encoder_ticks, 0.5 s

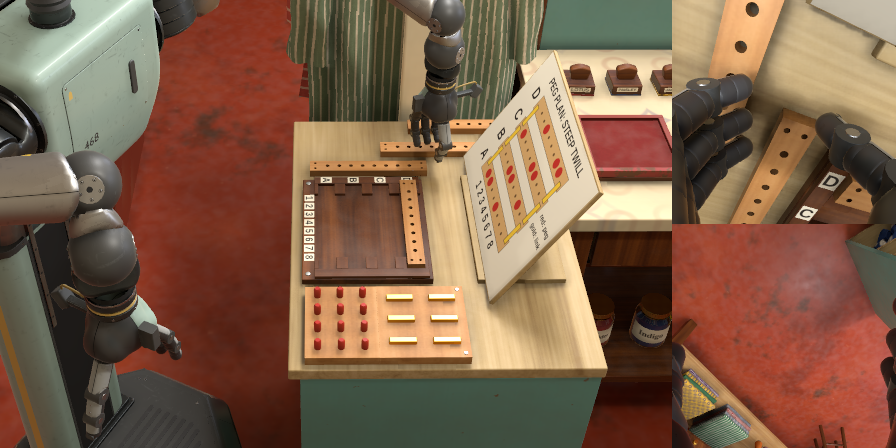R joints 158 59 -144 119 -84 29 45, 421 -381 282, 0 0 -100, 0 100 0, 126, tips 0 -75 145, 23 74 147, 0 74 147, -23 74 147. L joints 106 70 -128 81 -68 9 -123, 478 560 34, -2 0 -100, 71 -70 -1, 40, tips 0 30 145, 23 -28 147, 0 -28 147, -23 -28 147. Torso joints 778. Base. Camera 1007 -999 1300, -32 67 -67, 90 44 1
3844,2725,406,3401,1090,2383,2565,126,0,-75,145,23,74,147,0,74,147,-23,74,147,3254,2839,587,2972,1269,2152,648,40,0,30,145,23,-28,147,0,-28,147,-23,-28,147,778,0,0,2048

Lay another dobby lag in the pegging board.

3845,2723,406,3399,1089,2385,2564,126,0,-75,145,23,74,147,0,74,147,-23,74,147,3246,2855,582,2887,1273,2185,355,39,0,30,145,23,-28,147,0,-28,147,-23,-28,147,776,0,0,2048
